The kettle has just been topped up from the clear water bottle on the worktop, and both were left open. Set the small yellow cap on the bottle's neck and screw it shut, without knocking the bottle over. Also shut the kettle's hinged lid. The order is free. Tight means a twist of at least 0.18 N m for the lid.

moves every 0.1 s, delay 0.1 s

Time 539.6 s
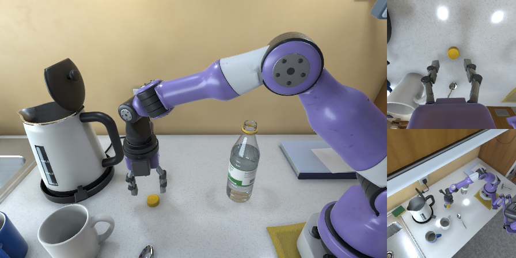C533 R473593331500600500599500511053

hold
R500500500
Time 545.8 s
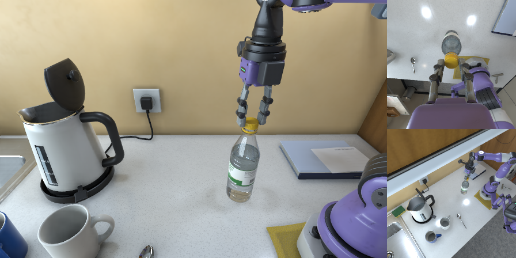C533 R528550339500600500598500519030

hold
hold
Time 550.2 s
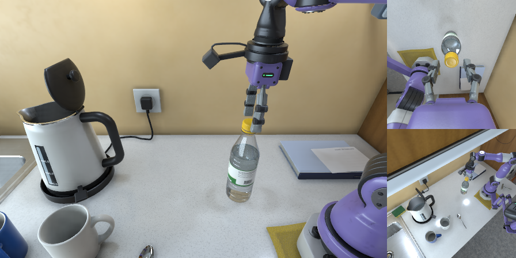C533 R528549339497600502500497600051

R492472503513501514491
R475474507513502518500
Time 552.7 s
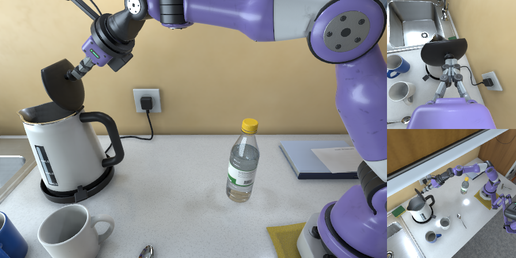C533 R440531353423556532524479595000

R467506499503498508500
R468511499503498508500
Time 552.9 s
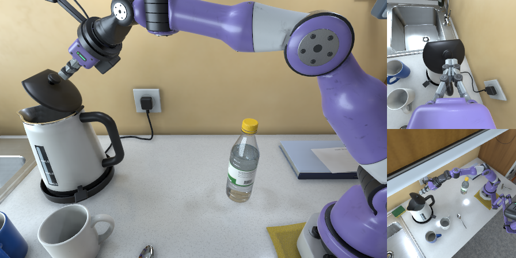C533 R431532353419550531523477595000

R473515499502498507500
R479516499502498506500
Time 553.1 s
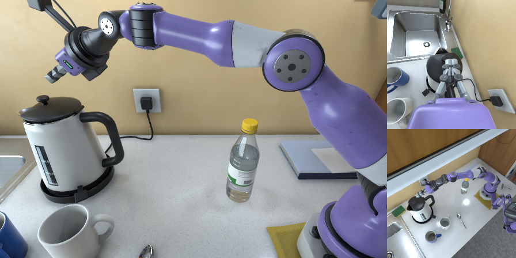C533 R426534353417547531523477595000

R485514499
R491512500501499502500
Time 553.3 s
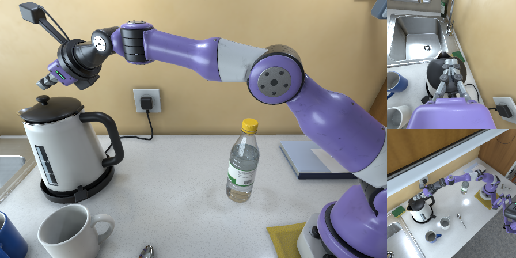C533 R421538353415543531522477595000

R495510500
R497509500
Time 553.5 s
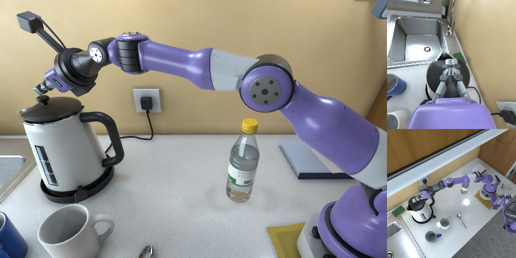C533 R419540352414541530522476595000

R497508500
R498509500
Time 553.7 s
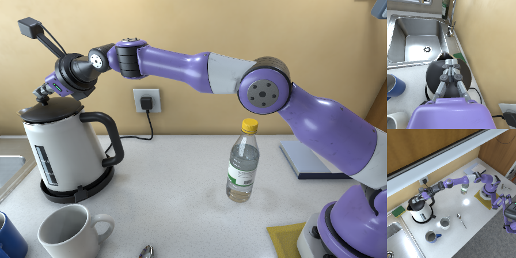C533 R418542352414540530522476595000

R498508500
hold
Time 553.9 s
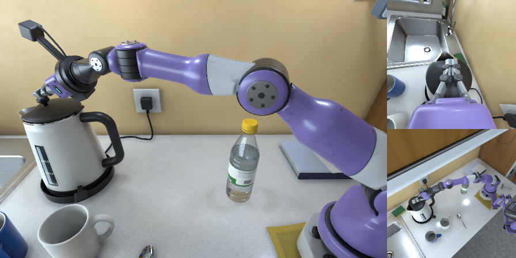C533 R418543352413540530522476595000

hold
R502498499499500499510
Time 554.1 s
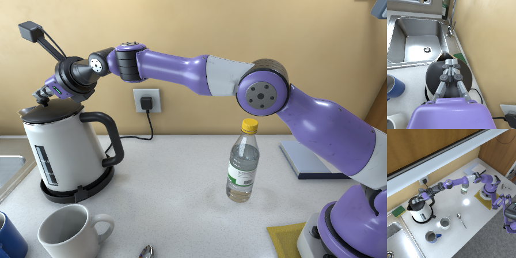C533 R418543352413540530522476595000

R505489498499500499524
R514476495499500498500
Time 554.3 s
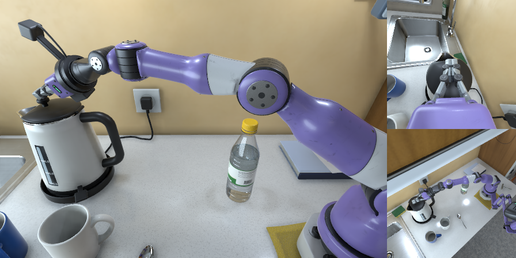C533 R419542352414541530522477595000

R525469491499500496540
R534476488498500493540
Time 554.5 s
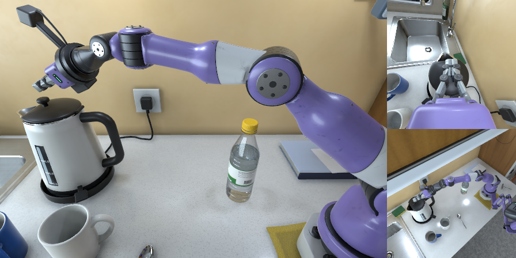C533 R423535351414542530522477595002

R539485486497500492540
R541489486497500492540
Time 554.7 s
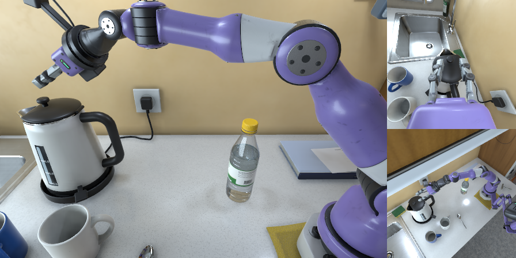C533 R430531348417547529520477595046

R539492487497500491532
R530494490498500493500
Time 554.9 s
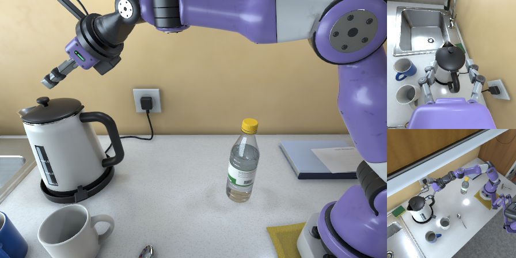C533 R439529345419552528519478596069

R519496493499500495500
R509499497499500497500
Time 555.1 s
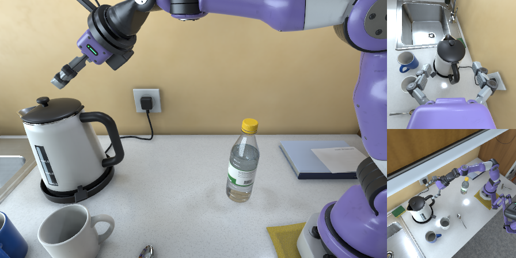C533 R446527343422557527518478596082

R503500499
hold
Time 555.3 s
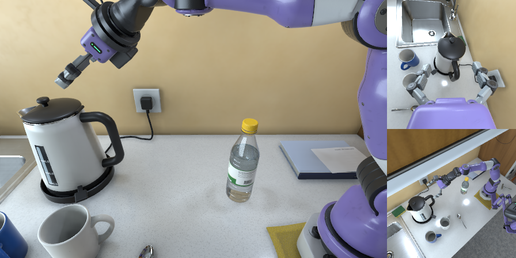C533 R447527342423557527518479596082

hold
hold
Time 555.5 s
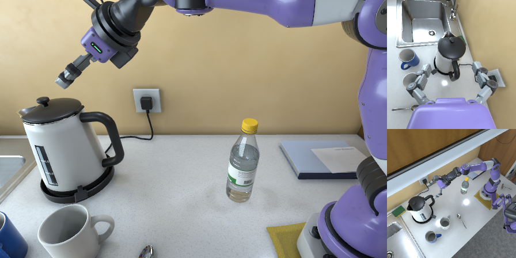C533 R447527342423557527518479596082

hold
hold
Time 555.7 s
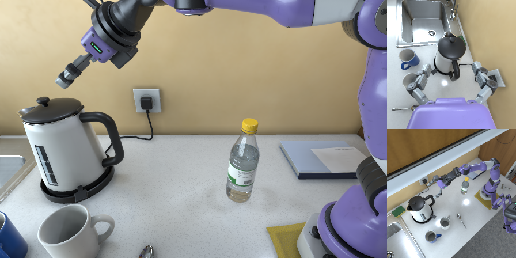C533 R447527342423558527518479596082

hold
hold
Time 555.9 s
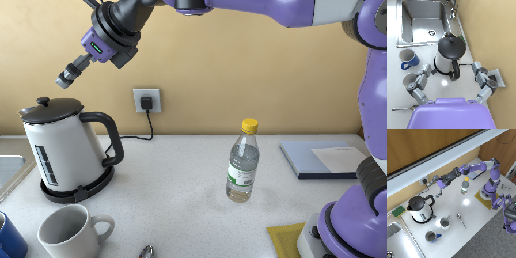C533 R447527342423558527518479596082

hold
hold
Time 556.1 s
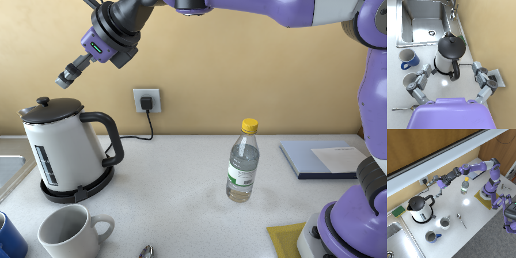C533 R447527342423558527518479596082

done
